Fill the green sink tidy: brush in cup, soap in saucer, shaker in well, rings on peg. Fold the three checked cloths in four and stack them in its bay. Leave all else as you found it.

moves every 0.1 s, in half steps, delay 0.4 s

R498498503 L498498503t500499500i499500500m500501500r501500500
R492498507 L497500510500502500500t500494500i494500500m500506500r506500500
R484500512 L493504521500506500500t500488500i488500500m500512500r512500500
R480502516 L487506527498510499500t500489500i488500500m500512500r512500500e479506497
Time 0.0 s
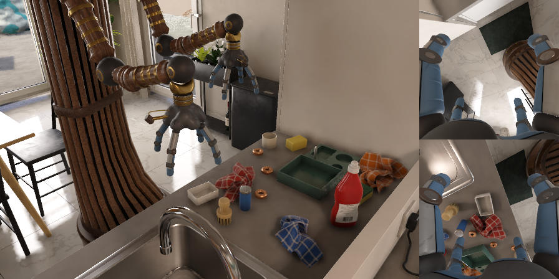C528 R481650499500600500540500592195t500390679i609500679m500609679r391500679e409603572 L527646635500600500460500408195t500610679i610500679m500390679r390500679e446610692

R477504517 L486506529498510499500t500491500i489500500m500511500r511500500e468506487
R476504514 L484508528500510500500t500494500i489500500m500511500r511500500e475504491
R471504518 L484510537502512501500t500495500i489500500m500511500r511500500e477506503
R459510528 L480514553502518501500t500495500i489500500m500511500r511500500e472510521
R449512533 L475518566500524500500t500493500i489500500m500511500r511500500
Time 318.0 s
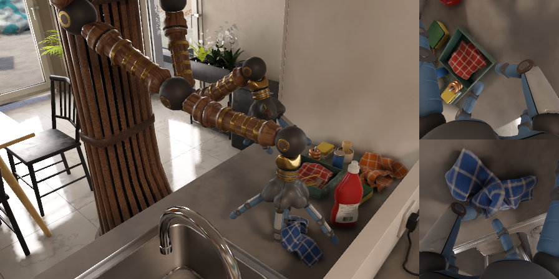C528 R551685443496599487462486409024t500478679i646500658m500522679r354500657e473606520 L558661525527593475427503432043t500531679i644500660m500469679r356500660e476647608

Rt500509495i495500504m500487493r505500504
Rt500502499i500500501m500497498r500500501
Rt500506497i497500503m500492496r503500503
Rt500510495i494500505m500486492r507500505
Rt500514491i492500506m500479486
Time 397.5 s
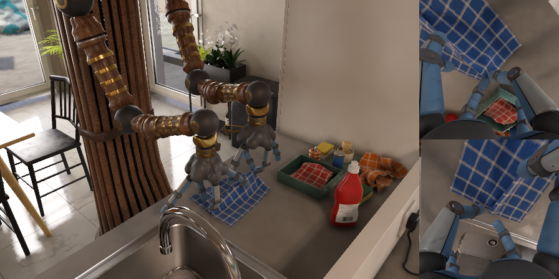C528 R498684478500600500544500410034t500473679i646500658m500527679r354500657e426642549 L539677515500600500439500579000t500510676i616500677m500491675r384500677e488627604

hold
hold
hold
hold
hold
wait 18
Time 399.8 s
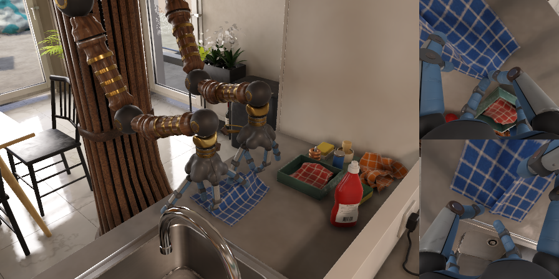C528 R498684478500600500544500410034t500473679i646500658m500527679r354500657e426642549 L539677515500600500439500579000t500510676i616500677m500491675r384500677e488627604

hold
hold
hold
hold
hold
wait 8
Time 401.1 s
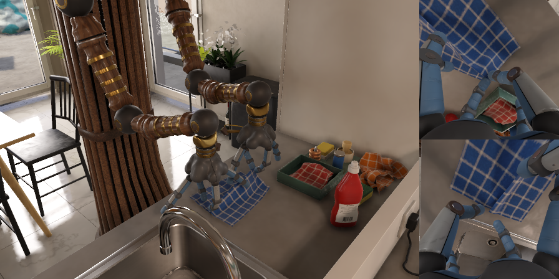C528 R498684478500600500544500410034t500473679i646500658m500527679r354500657e426642549 L539677515500600500439500579000t500510676i616500677m500491675r384500677e488627604

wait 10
R503500502500494500500m500499500 L498510503
R510500503500486500500 L497520505
R511500504500484500500 L494524506500498500500
R509500505500484500500 L495524504
R509500505500484500500 L497524505
R510502503500484500500 L497522505
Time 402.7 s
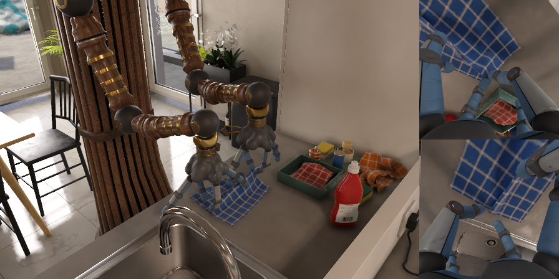C528 R498684478500600500548500412034t500473679i646500658m500527679r354500657e426642549 L539679515500600500439500579000t500510676i616500677m500491675r384500677e488627604

R505508503 L495520504
R501514503 L495516504
R499518502 L497514505
R499518502 L498514503
R500512504 L498510503
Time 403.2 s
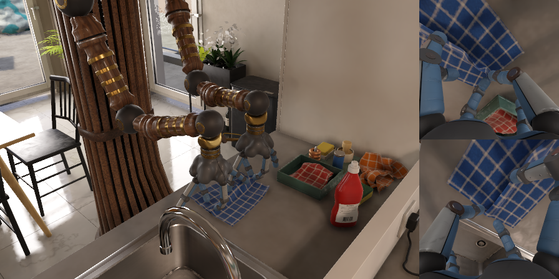C528 R501685479500600500560500420033t500473679i646500658m500527679r354500657e427641548 L538686516500600500438500579000t500510676i616500677m500491675r384500677e487629606

R500508504 L498506503500498500500
R499506502 L498506503
R499506502 L501506503
hold
hold
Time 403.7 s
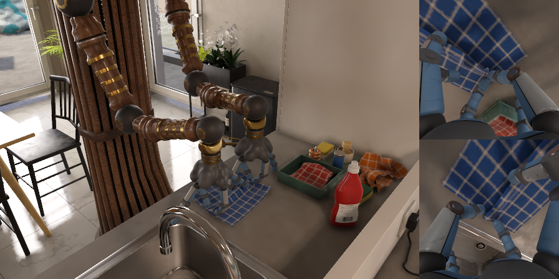C528 R501689479500600500560500420033t500473679i646500658m500526679r354500657e426641548 L538689516500600500438500579000t500510676i616500677m500491675r384500677e487629607

hold
Rt500497500m500503500 Lm500507496
Rt500493500m500507500
Rt500493500m500507500 Lt500496498
Rt500494500m500505500 Lm500506497
Rm500502500
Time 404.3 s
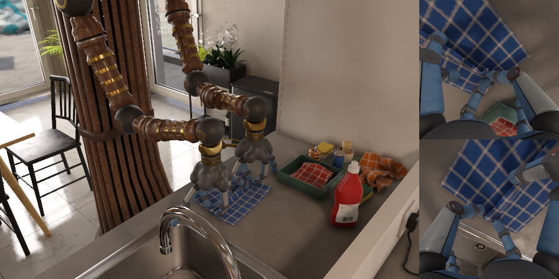C528 R501691479500600500560500420034t500473679i646500658m500527679r354500657e426641548 L538691516500600500438500578000t500510676i616500677m500491675r384500677e487629607

Rt500499500m500499500
Rt500502499i499500501m500497499r501500501 Lt500497498m500505497
Rt500499500m500501500 Lt500503500i508500496m500498499r492500496
Rt500491500i501500500m500511500 Lt500515502i517500491m500485502r483500491
Rt500485501m500517501r500500499 Lt500523503i528500482m500476504r477500487
Rt500486501m500515501 Lt500522502i522500484m500477504r480500487
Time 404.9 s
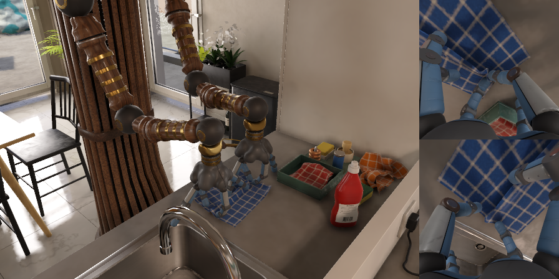C528 R501691479500600500560500420046t500466678i646500658m500532678r354500658e426641548 L538691516500600500438500578000t500510676i616500677m500491675r384500677e487629607

Rt500490500r499500499 Lt500517502i512500490r486500489
Rt500494500m500506500 Lt500512501i506500495m500494501r492500493
Rr497500497
Rt500501500m500504500r496500496 Lt500505501r495500496
Rt500503499m500496499r498500498 Lt500503500m500503499r496500497
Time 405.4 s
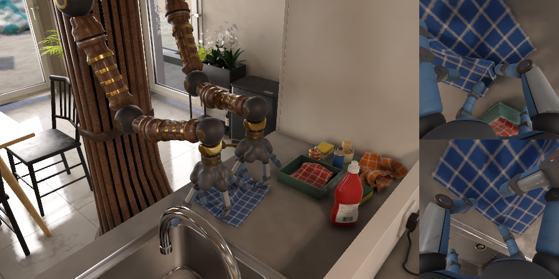C528 R501691479500600500560500420076t500451679i645500658m500546679r358500661e426641548 L538690516500600500438500578047t500534678i643500660m500467678r358500661e487629607

Rt500508498i498500502m500487497r499500499 Lt500492497i497500503m500513494r500500499
R498498503t500513496i494500505m500479494r503500502 Lt500483494i493500506m500523489r506500505
Rt500513496i490500508m500480493r506500505 Lt500480492i490500508m500525487r509500507
Rt500495502i503500497m500511503r495500496 Lt500487495i492500507m500516492r507500505
Rr493500494 Lt500512506i506500495m500484509r490500492
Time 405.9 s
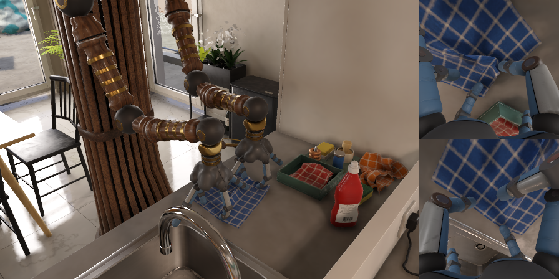C528 R501691479500600500560500420074t500452678i645500659m500545678r358500662e426641548 L538691516500600500438500578050t500539677i646500658m500469677r356500659e487629607

Rr495500495 Lt500514508m500474512r489500491
Rr495500496 Lm500477510
Lt500503501
Rr495500496 Lr495500496
R500500504r495500496 Lt500501500
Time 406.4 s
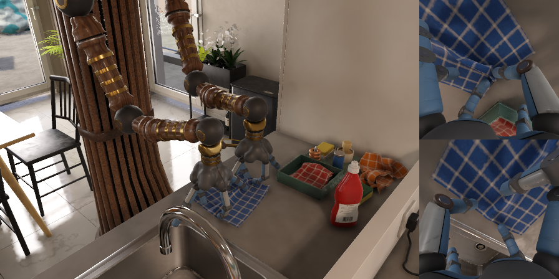C528 R501691479500600500560500420075t500452678i645500658m500547678r360500663e426641548 L538691516500600500438500578035t500531677i643500660m500476675r362500664e487629607

Rr496500496
R498498503r497500497 Lt500502500r495500496
Rr497500497
Rm500501501r496500496
hold
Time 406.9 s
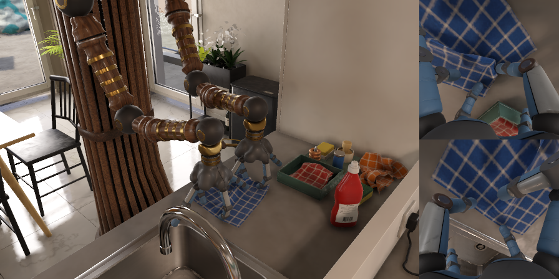C528 R501691479500600500560500420077t500452679i646500657m500548679r357500660e426641548 L538691516500600500438500578047t500533677i646500658m500466678r357500660e487629607

Lm500499501
Lt500501501
Lm500498501
hold
Rm500501500 Lt500501501
R501498503 Lt500505501m500495500
R501486503 Lm500494500
R501474503t500502500m500497500r497500497 Lt500505501m500494500
R500478500500502500500t500508500m500491500 L501500503t500507501m500493500
R499490502500506500500t500511500m500488500 L502500501t500508501m500493500
R499496502500508500500t500511500m500487500 Lt500509501
R499496502500508500500t500502500m500498499 Lt500509501m500498500
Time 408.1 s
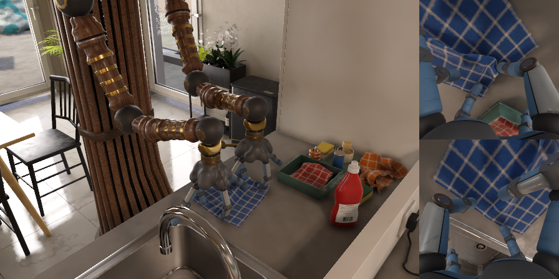C528 R501689479500600500560500420078t500452679i646500657m500549679r357500660e426641548 L538690516500600500438500578056t500537678i646500658m500462679r356500659e487629607

R499494502500508500500t500508497i497500503m500487495r498500498 L501502503t500509501m500498500
R501494503500508500500t500502500i501500500m500497500r496500496 Lt500509500m500497500
R501496503500508500500t500503501 L501500503t500508500m500495500
R499496502498508499500t500501502i501500499m500501502 Lt500507500m500494500
R499494502498508499500t500505498i499500501m500492497r496500497 L500500500t500506501m500493501
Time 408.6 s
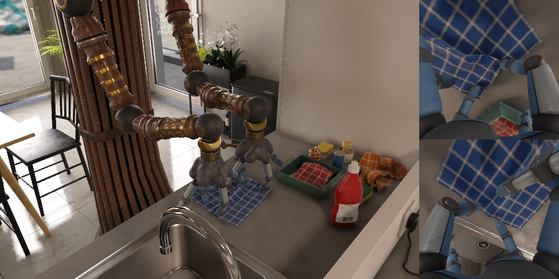C528 R501687479500600500555500417054t500463679i646500657m500537679r358500661e427641548 L538690515500600500438499578072t500546679i646500658m500455679r356500659e487629606

R499496502500506500500t500513494i496500504m500480491r500500499 Lt500507501m500491501
Rt500500501i501500499m500501501r495500496 L501500503m500491501
R501498503499502502500 Lt500507500m500490500
Rt500493503m500511505 L502502501m500491500
R501498503500500500500r499500499 Lt500507500m500490500
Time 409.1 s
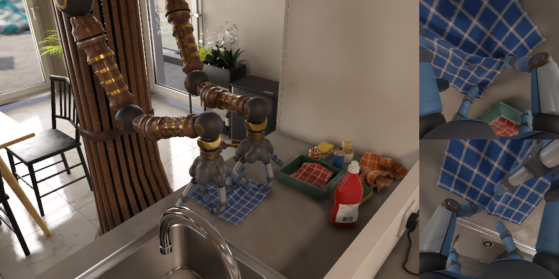C528 R501686478501600500548500412039t500470678i645500659m500529677r357500661e427641548 L538690515500600500438500578087t500555679i646500658m500449679r356500659e487628606

L501500503m500491500
L501500503t500507500m500489500
L502500501t500501500
Lt500496500m500505500r499500499
Lt500487498i497500503m500520498r502500501
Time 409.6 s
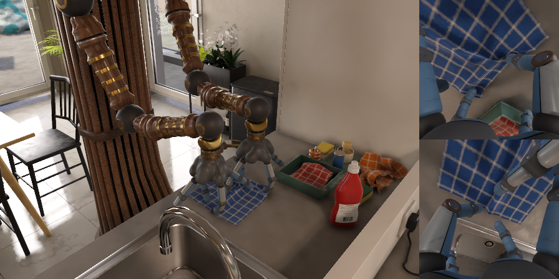C528 R501686478500600500547500412044t500468679i646500658m500531679r354500658e427641548 L539691515500600500438500578103t500562678i646500658m500439678r356500659e488628606

Lt500480496i493500506m500531494r505500504
Lt500480496i491500508m500529493r507500506
Lt500488498m500517496
Lt500500501i498500501m500500501r499500499
L502498501t500514503i505500496m500481505r494500495
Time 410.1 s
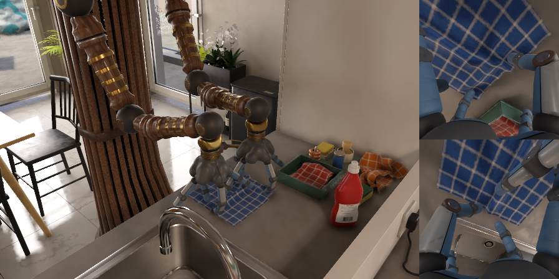C528 R501686478500600500547500412044t500468678i646500658m500531679r354500657e427641548 L539691514500600500438500578102t500561678i645500658m500439678r358500661e488628606

Lt500521504i510500491m500471506r490500491
Lt500517502m500475504r491500492
L498498503t500510501i508500493
Lt500505501i503500497m500492501
Lt500502501i503500497m500495501
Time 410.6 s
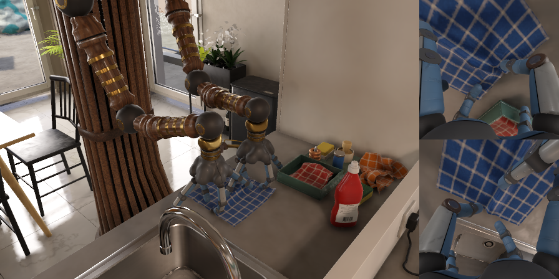C528 R501686478500600500547500412044t500468678i646500658m500531679r354500657e427641548 L539691514500600500438500578069t500548676i635500667m500460675r363500665e488628605

Lt500502500i503500498m500494501
Lt500503499m500494500
L502500501t500504499m500494500
Lt500502500m500495500
Lt500503500m500494500
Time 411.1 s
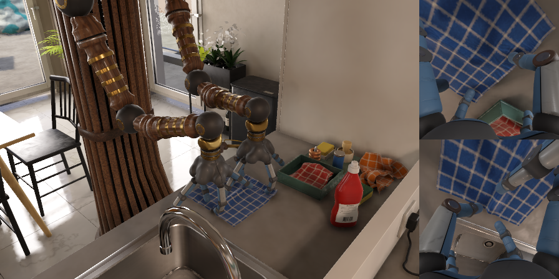C528 R501686478500600500547500412044t500468678i646500658m500531679r354500657e427641548 L539691514500600500438500578111t500565679i643500660m500435679r355500658e488628605

hold
Lt500503500m500494500
Lt500503500m500494500
L502498501
hold
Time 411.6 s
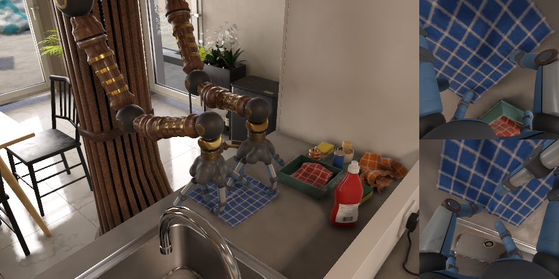C528 R501686478500600500547500412044t500468678i646500658m500531679r354500657e427641548 L539691514500600500438500578120t500569679i645500659m500429679r355500658e488628605

Lm500499500
Lm500503500
Lm500504500
Lm500504500
hold
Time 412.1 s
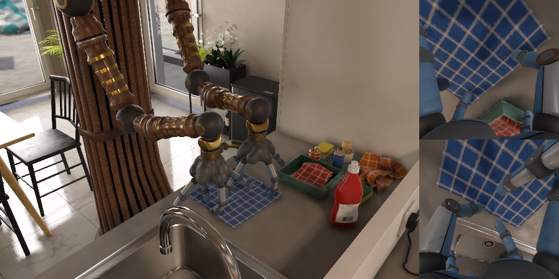C528 R501686478500600500547500412044t500468678i646500658m500531679r354500657e427641548 L540691514500600500438500578131t500573678i645500659m500422679r355500658e488627605

hold
R509502505m500501500
R520508509
R525508509
R520508509
R512508507
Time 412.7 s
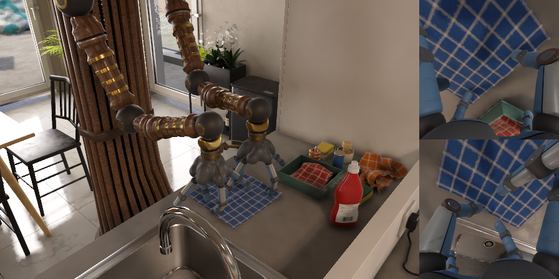C528 R502686478500600500547500412044t500468678i646500658m500532679r354500657e428641548 L540691514500600500438500578127t500573678i645500659m500426679r355500658e488627605

R503506504 L498500503
R499506502
R499506502
R498506503
R498506503
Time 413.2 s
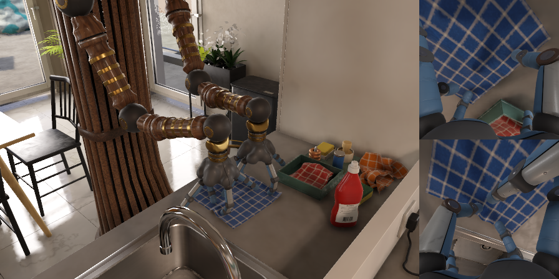C528 R506689480500600500547500412045t500468678i646500658m500532679r354500657e430640548 L540691514500600500438500578127t500573678i645500659m500426679r355500658e488627605

Lm500501500
hold
Lm500501501
hold
Rt500496500m500504500
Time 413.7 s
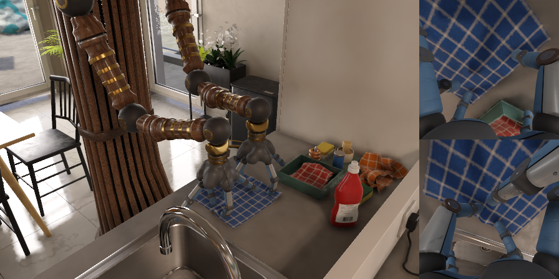C528 R506691480500600500547500412044t500468678i646500658m500532679r354500657e429640548 L540691514500600500438500578127t500573678i645500659m500426679r355500658e488628605

Rt500491500m500511500 Lm500501500
Rt500486500m500518500
Rt500484501m500524500
Rt500483500m500528499
Rt500486500m500526498
Rt500489500m500519498
Rt500496500m500499501
Rt500503500m500497502
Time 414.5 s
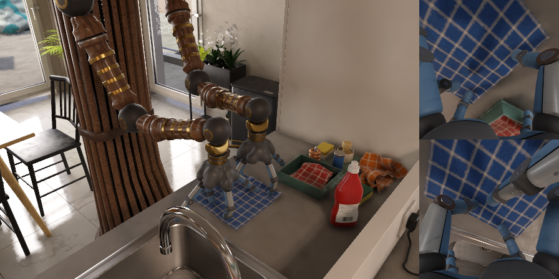C528 R506691480500600500547500412074t500454679i646500658m500548678r354500657e429640548 L540691514500600500438500578127t500573678i645500659m500427679r355500658e488628605

Rt500512498i497500503m500483500r505500504
Rt500520495i493500506m500474496r508500506
Rt500522494i493500506m500468493r508500506
Rt500489502i503500497m500503502r496500497
Rm500514504r494500496
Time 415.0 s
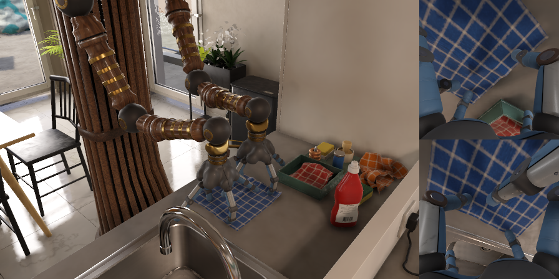C528 R506691480500600500547500412108t500440679i646500658m500568678r354500657e429640548 L540691514500600500438500578127t500573678i645500659m500427679r355500658e488628605

Rr494500495
Ri502500498
Rm500504500
Rm500503500r495500496
Rr495500496 L498500503
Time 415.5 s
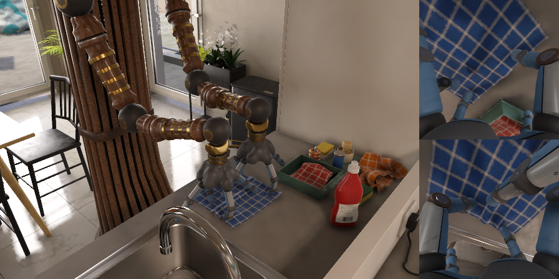C528 R506691480500600500547500412086t500446678i644500659m500552678r356500659e429640548 L540691514500600500438500578127t500573678i645500659m500427679r355500658e488628605

R492498510 L491500511
R486498517500498500500r498500498 L484498521
R483498522 L480498523500498500500
R483498522 L480500523
R481500522 L481500522
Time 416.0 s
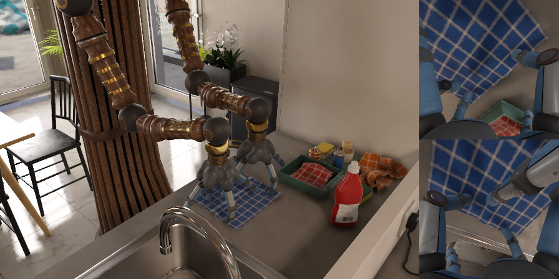C528 R506691480500600500547500412100t500441679i646500657m500560679r356500659e429640548 L540691514500600500438500578127t500573678i645500659m500427679r355500658e488628605

R482500520500498500500m500499500 L481500522
R482500520 L481500522502498501500m500500499
R484498521 L481500522
R484500521500498500500 L481500522
R482498520 L480500523m500500501
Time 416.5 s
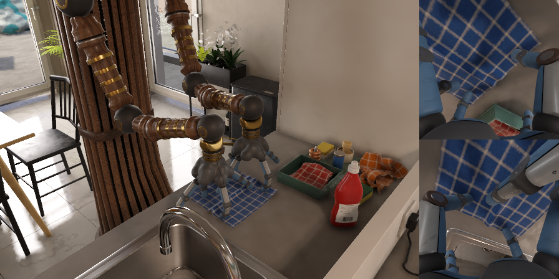C528 R502690484500600500548500412101t500441679i646500657m500561679r354500658e424643551 L535691519500600499437501578127t500573678i645500659m500427679r355500658e484632611

R482498520 L480498523500498500500m500500501
R484500521502498501500 L481498522
R484500521 L481500522
R483498518 L482500520
R489500512 L489500515502498501500
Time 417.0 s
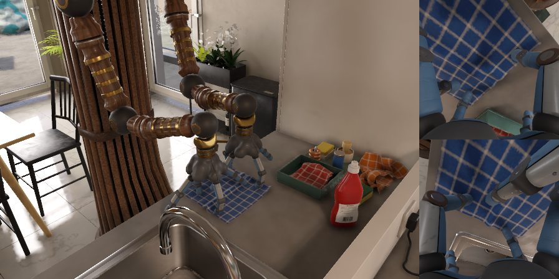C528 R497690489501600499550499413100t500441679i646500657m500560679r354500658e418645555 L529691525500600500436500577127t500573678i645500659m500426678r355500658e481636616

hold
hold
Lm500501500
hold
Rt500497500m500503501 Lt500503500m500498500
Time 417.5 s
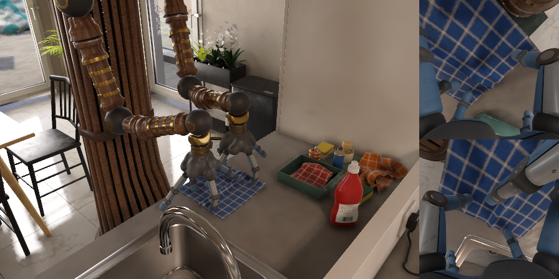C528 R493691494501600500551500414100t500441679i646500657m500560679r354500658e414647557 L525691529501600500435500576127t500573678i645500659m500426679r355500658e478639621

R497498505t500494500m500507501 L497500505t500506500m500493500
R493498508m500508501 L493500508m500492500
R492500510m500508500 L491500509m500492500
R492500510 L492500510
R492500510t500499500 L492500510m500497500
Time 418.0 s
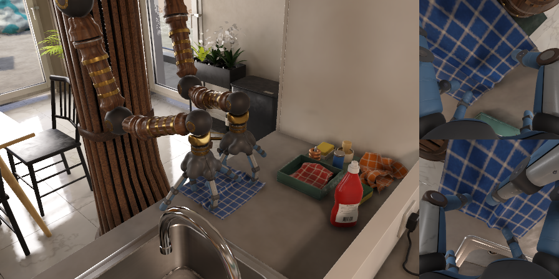C528 R493691494500600500550500414101t500439679i646500657m500560679r354500658e414646557 L525691529500600500435500576129t500575678i645500659m500426679r355500658e478639621

R492500510 L492500510
R492500510t500503500i499500501m500496500r501500501 L491500511m500501500
R492500510t500508499i495500504m500488499r505500504 L492500510t500499500
Rt500512498i492500506m500481497r507500506 L496500507t500493500i499500501m500511500r503500503
Rt500512498i492500506m500482497r508500506 Lt500487500i495500504m500520500r506500505
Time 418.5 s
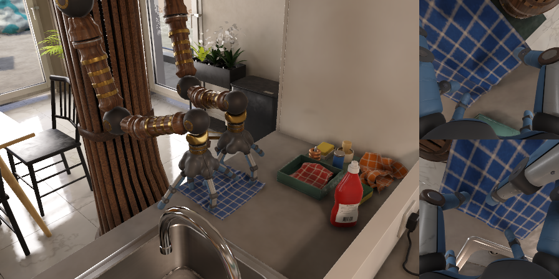C528 R491691496500600500550500414116t500434679i646500657m500570679r354500658e411647558 L523691531500600500435500576143t500579678i645500659m500417679r355500658e477640623

Rt500508499i492500506m500489499r508500506 Lt500483499i492500507m500526499r508500506
Ri492500506m500496501r508500506 Lt500487499i491500507m500519499r508500506
Rt500502501i492500505m500500501r508500505 Lt500489499i492500506m500512499r508500506
Ri493500505m500501501r508500505 Lt500491500i492500506m500506500r508500505
Rt500501501r505500503 Lt500494500i492500505m500503500r508500505
